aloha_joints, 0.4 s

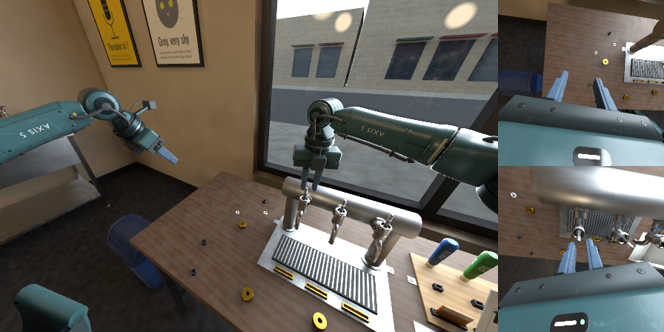R joints 101 12 -92 65 -80 95 48, 542 -43 309, -1 -1 -100, 10 -99 1, 20. L joints 122 79 -107 101 -82 71 0, 501 396 365, 50 -19 -84, -38 -93 -2, 48. Torso joints 414. Base. Head 15 30. Camera 116 24 606, 83 23 -51, 26 -96 0
[2.134, 1.375, -1.860, 1.768, -1.432, 1.239, 0.006, 0.44, 1.764, 0.203, -1.601, 1.140, -1.400, 1.666, 0.841, 0.18, 0.414, 0.000, 0.000, 0.000, 0.267, 0.531]

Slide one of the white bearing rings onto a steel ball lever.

[2.133, 1.375, -1.860, 1.767, -1.432, 1.238, 0.005, 0.44, 1.796, 0.439, -1.574, 1.538, -1.365, 1.678, 1.009, 0.18, 0.414, 0.000, 0.000, 0.000, 0.267, 0.531]
